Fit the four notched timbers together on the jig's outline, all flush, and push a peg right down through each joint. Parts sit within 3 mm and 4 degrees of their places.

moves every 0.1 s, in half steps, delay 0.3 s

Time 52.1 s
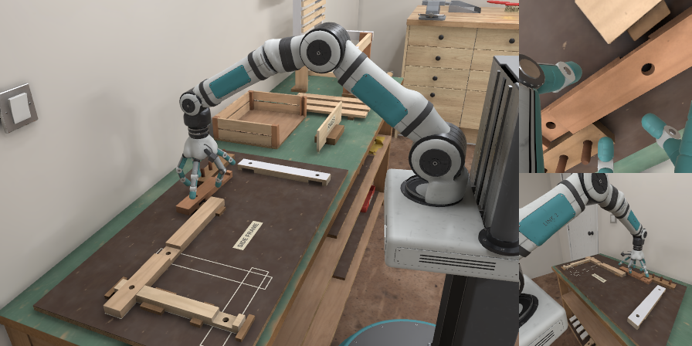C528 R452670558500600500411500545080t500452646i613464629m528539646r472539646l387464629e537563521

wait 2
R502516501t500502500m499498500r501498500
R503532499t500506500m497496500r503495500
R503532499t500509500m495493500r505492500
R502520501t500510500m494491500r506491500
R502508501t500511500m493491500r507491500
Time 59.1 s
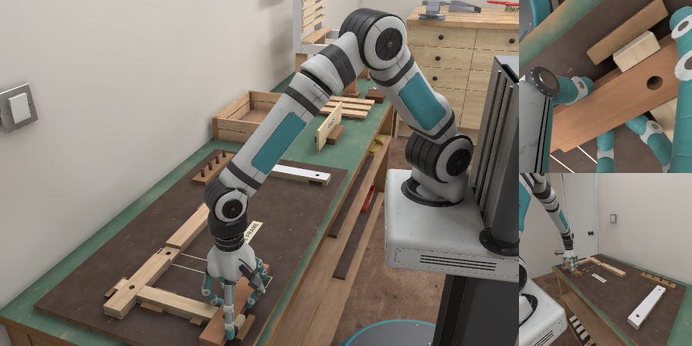C528 R481677438502600500408501539042t500469646i590468644m516523645r484523645l411471645e551548470

R504496501i500500501m501500500r499500500
R504488501t500500499i500500501r498500500
R502476501t500499500i501500499m502500500r498500500l499500499
R503446503499500502500t500495500i502500498m505504500r496504500l497499499
R504420512499502504500t500491500i510498494m508508500r493508500l489496494
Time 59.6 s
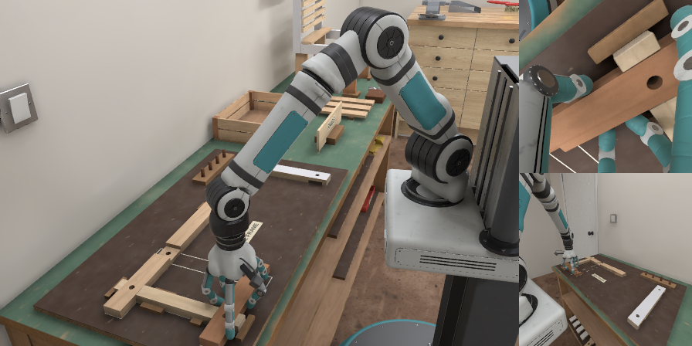C528 R481676438500600500408500539047t500467646i591468644m516526646r484525646l411471645e552548471

R511412534493510512500t500489500i514497492m509510500r492510500l483495490
R519422558490518522500t500489500i513497491m508510500r492510500l487496492
R527448589487526529500i511498492l489497492
R531478612486534533500t500497500i507499494l492497493
R534494621487538536500i508498493
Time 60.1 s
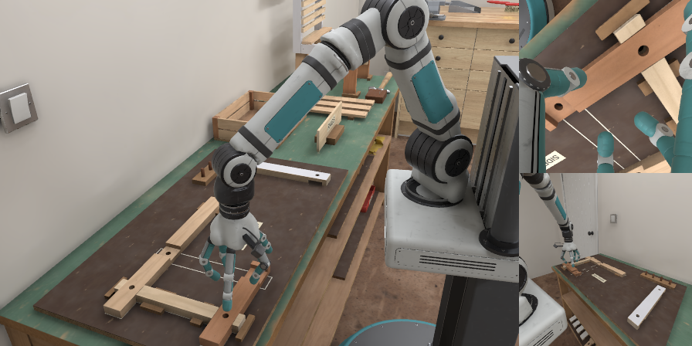C528 R482659443493600496410495544068t500456646i602465638m524534646r476533646l398467638e562540476

R536498624487538536500i504499496
R536500624490538533500i504499496l498499498
R535502626495540526500i502500498
R533500625497540509500
R530500626498538495500
